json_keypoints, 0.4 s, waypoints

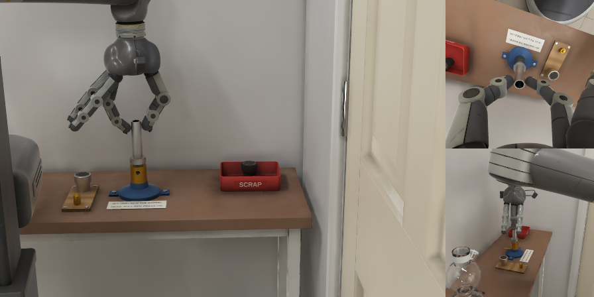R 503 -256 160, 0 0 -100, -12 99 0, 21, tips 0 -24 176, 30 124 157, 0 21 178, -30 124 157. Camera -972 -257 570, 95 -11 -31, -12 -99 -1
{"arm": {"points": [503.3, -255.6, 280.0, 505.8, -276.6, 160.1, 500.9, -235.7, 159.9], "thumb": [0.0, -23.8, 175.6], "index": [30.3, 124.4, 157.3], "middle": [0.0, 20.7, 178.1], "ring": [-30.3, 124.3, 156.9]}}

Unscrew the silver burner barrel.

{"arm": {"points": [503.1, -255.9, 279.9, 504.8, -267.7, 159.9, 501.7, -244.8, 159.9], "thumb": [0.0, -16.3, 173.8], "index": [30.3, 123.4, 158.3], "middle": [0.0, 7.2, 174.6], "ring": [-30.3, 121.3, 159.9]}}
